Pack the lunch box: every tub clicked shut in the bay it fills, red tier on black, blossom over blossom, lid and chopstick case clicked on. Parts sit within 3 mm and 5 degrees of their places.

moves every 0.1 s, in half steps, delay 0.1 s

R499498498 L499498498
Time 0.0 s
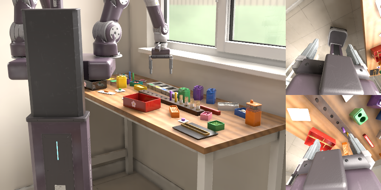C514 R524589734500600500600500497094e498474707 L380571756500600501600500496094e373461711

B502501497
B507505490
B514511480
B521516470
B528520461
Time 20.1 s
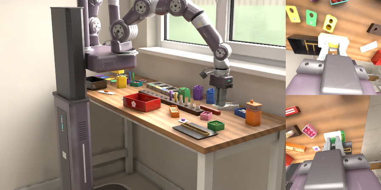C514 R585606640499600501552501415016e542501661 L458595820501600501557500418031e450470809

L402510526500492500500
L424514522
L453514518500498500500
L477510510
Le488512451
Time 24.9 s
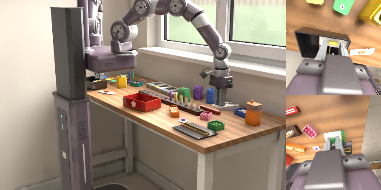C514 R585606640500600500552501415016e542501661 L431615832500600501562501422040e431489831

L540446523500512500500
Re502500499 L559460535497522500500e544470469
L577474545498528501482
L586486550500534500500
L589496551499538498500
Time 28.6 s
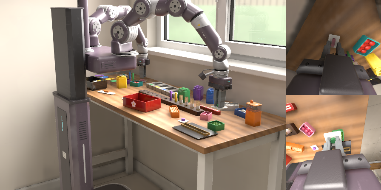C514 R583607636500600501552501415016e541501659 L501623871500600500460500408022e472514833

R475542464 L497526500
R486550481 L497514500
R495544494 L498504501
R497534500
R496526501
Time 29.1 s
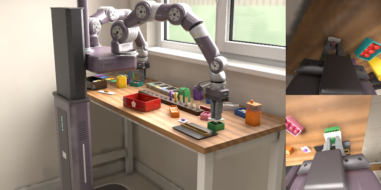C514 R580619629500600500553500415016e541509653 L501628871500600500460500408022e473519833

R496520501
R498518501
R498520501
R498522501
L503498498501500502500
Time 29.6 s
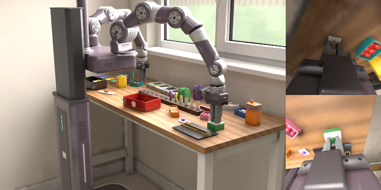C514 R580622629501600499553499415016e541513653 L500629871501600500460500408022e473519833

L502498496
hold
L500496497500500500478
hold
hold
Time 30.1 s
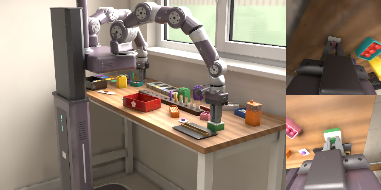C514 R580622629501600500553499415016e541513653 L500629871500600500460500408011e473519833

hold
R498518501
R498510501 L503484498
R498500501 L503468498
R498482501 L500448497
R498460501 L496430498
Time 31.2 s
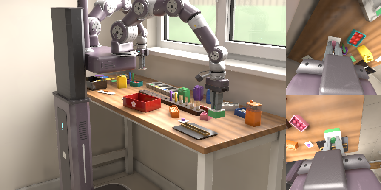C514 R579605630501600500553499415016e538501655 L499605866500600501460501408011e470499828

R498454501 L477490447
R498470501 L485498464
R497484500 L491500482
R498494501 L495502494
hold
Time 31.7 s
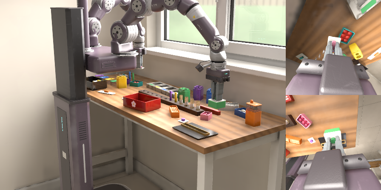C514 R579597630500600500553500415016e536494657 L495603856500600500460500408011e469491823

hold
hold
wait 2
B499494494
B497485483
L499496496 B494474471
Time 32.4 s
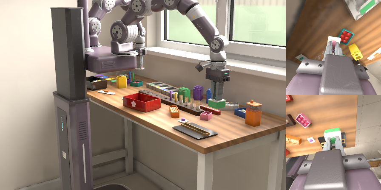C514 R579596627500600499552499415016e536494655 L497604855500600500459500409011e469491822

R500504490 L501494492503500500500 B491463460
B488454450
B486447442
B485442436
L497498500 B483437430
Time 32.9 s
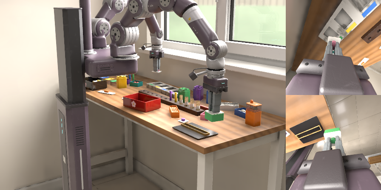C514 R567597581500600500536500407016e530494621 L527603820500600501444501417011e491491796

B483436429
B483436428
B483438431
B484442436
B486448443
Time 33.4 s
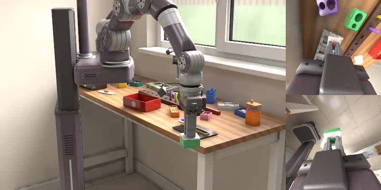C514 R535597519500600500511500401016e509494568 L558603760500600501424501435011e517491747

B489456450
B491465460
B494474471
B497485483
hold
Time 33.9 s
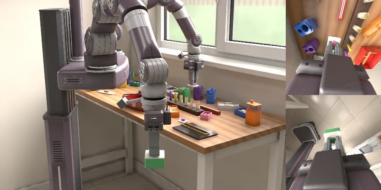C514 R509597488500600500496500400016e489494537 L568603723500600501415501447011e526491712

hold
hold
hold
hold
hold
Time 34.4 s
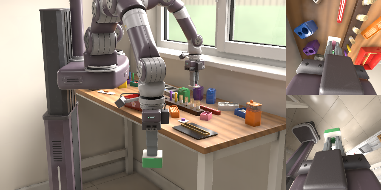C514 R508596488500600500495500400016e487494535 L568603722500600501415501447011e527491710

hold
L498500504
hold
hold
hold
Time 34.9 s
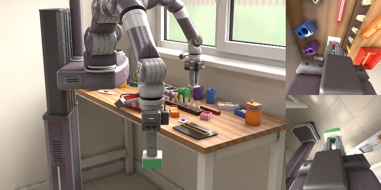C514 R508597488500600500495500400016e487494535 L568603722500600501415501447011e527491710

R498496501 L499498488500504500500
R498494501500502500500 L499498473500510500500
R498490501500504500500 L499498453500518500500
R498488501500506500500 L502496436500528500500
R498486501500508500500 L502496423499536498500
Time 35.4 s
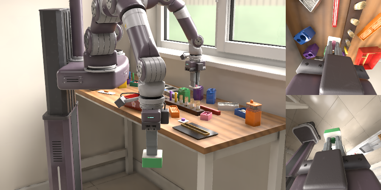C514 R508596488500600500493500400016e487494535 L568603714500600501410501456011e527490706

R498484501500510500500 L501496419497542500500
R497482502500512500500 L501496419497548500500
R497480502500512500500 L501498422498550501500
R497482502500510500500 L501498422498550501500
R498484501500510500500 L502496423497550500500
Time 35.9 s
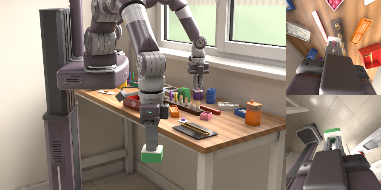C514 R508592488500600500483500401016e487491537 L569603692500600501400500496011e528489693

R498486501500508500500 L502496420499550498500
R500486503 L501498419499548498500
R500490503499502498500 L503500418497546500500
L503502418498542501500
R497496502502502499500 L502508426500532500500
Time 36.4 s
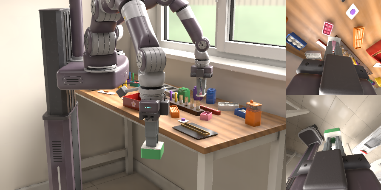C514 R508589488500600499478499402016e487489538 L570602670501600500408500540011e528490680

L500514437499520498500
R497496502500500500500 L499516458497510500500
L500512480
L499506496
hold
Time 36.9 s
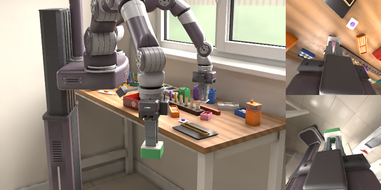C514 R508589488500600500478500402016e486489538 L571606658500600500415500552011e529494671

R498498501
hold
hold
hold
hold
L504504512
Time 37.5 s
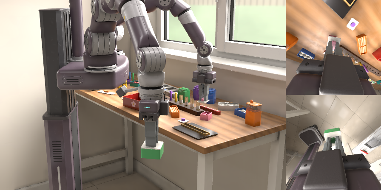C514 R508589488500600500478500402016e486489537 L571606658500600500415500552011e529495671

L513510523
L519524531
L521538534
L515546524
L506548511
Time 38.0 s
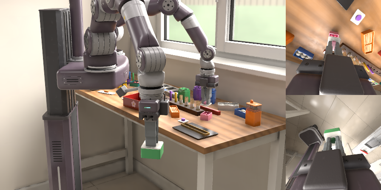C514 R508589488500600500478500402016e486489537 L575613664500600500414500552011e532500674

L498542504
L497530502
L498522501
L498520501
L498518501
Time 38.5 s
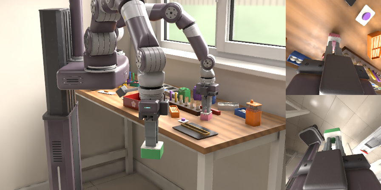C514 R508589488500600500478500402016e486489537 L576622664500600500414500552011e535508674

L497520502
hold
hold
L497506502
L497490502
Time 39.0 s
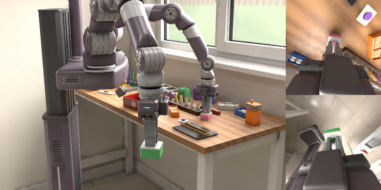C514 R508589488500600500478500402016e487489537 L576623665501600500415501552011e536510674

L497466502
L497438502
L496418501
L496410501
L498418501
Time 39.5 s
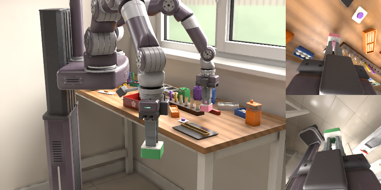C514 R508589488500600500478500402016e486489537 L575609665501600500414501552011e532500675

L500434503
L500458503
L497478502
hold
L498496501
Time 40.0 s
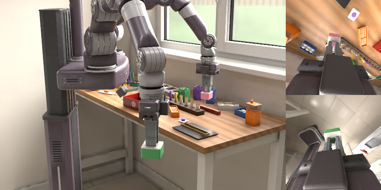C514 R508589488500600500478500402016e487489537 L576597665501600500414501552011e528490676

hold
hold
hold
B499504505
B496511515
B494520526
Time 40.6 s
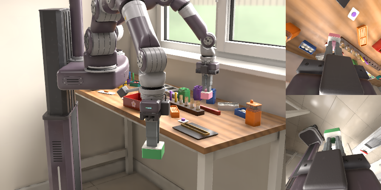C514 R509590489500600500479500402016e487489538 L575597666500600500414500551011e528490677

B491528536
B488535545
B485541553
B483547561
B481552568
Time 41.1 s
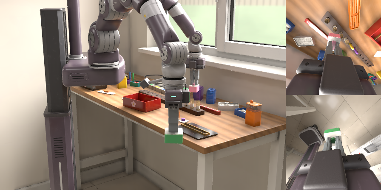C514 R527589519500600500495500400016e496489561 L564597705500600500407500537011e516490704

B480556574
B478559578
B477560580
B477561580
B477561580
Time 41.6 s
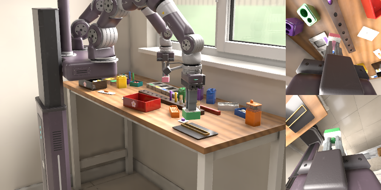C514 R546589577500600500523500403016e504489606 L529597765500600500400500509011e485490750

B477560579
B478558576
B481553570
B482549565
B484544559
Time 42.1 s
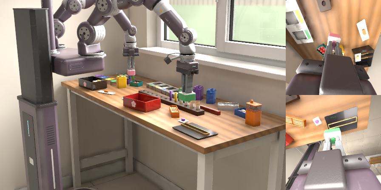C514 R547589636500600500549500413016e499489654 L479597813501600500402501481011e440490786

B487538550
B490531541
B492524531
B495516521
B497508510
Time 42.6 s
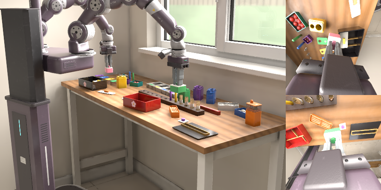C514 R541589669500600500562500422016e490490682 L445597833501600500406501466011e409490802

hold
L502498496501500502500
hold
hold
hold
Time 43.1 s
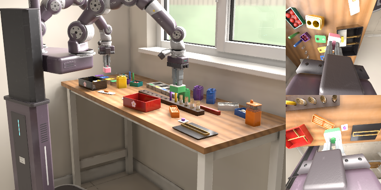C514 R541590671500600500563500422016e489490685 L444597833500600501406500465011e405490803

hold
hold
hold
R488498511 L492498503500498500500
R476498528 L483496508500494500500
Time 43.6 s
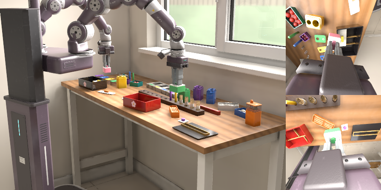C514 R541589671500600500563500422016e489489685 L444597833500600501406500465011e405490803

R459498551 L472496516500486500500
R444498572 L464494522500480500500
R432500589 L457492525500474500500
R425500600 L451492527500468500500
R420500603 L450494530500462500500
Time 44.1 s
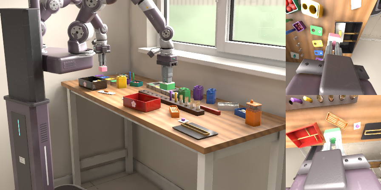C514 R528590689501600499563499422016e483482693 L435596839500600500414500449011e401488805

R420500603 L452492529500460500500
R421502605 L453492528500458500500
R421502605 L455492527501458502500
R420502606501502502500 L457494525501458502500
R418502604 L457494525500458500500
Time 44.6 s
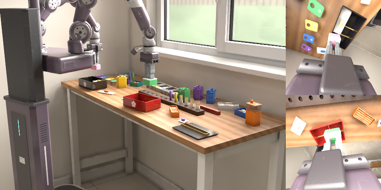C514 R507591716501600499563499422016e473475708 L423595846500600500439500421011e394486810

R420502606 L457494525500456500500
R420502606 L458494524500456500500
R420502606 L458494524500456500500
R420504603 L458492524500456500500
R421502605 L458492524501456502500
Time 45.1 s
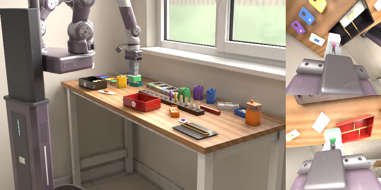C514 R487592744501600499562498422016e463473725 L412594853500600500476500403011e387485813

R421502605 L460494523501458502500
R420504606 L460494523500458500500
R421504605 L459492526500458500500
R420502606 L458492527500458500500
R421502605 L457494525501458502500
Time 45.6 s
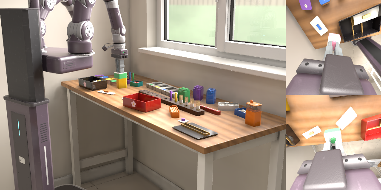C514 R466593772501600499562499422016e451475742 L401592860500600500516500401011e381484817

R423504604 L455492527501458502500
R421504605 L453492528500460500500
R423504604 L452492526500464500500
R425508600 L455492527500466500500
R436514584501502502500 L460492523501474502500
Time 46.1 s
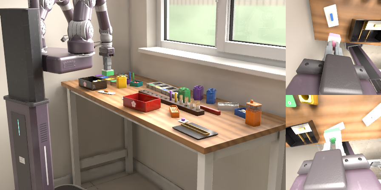C514 R446595799501600499562499422016e439482757 L389591868500600500551500414011e374485820

R448518567 L468494517501482502500
R469518541 L480494510501488502500
R484516519 L490496503500494500500
R495508506 L497496500
R500502500
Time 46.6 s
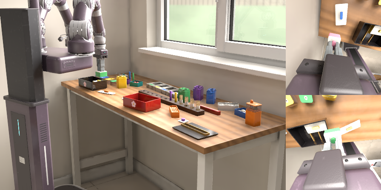C514 R436599812500600499562499421016e432491766 L382590872500600500561500421011e370485822

hold
hold
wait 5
R504498495 L501496494
hold
R501498494 L502496496
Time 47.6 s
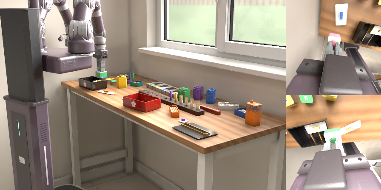C514 R436600812500600499562499421016e433492766 L382590872500600500561500421011e370485822

hold
R500498497
hold
R493498500
R479500506
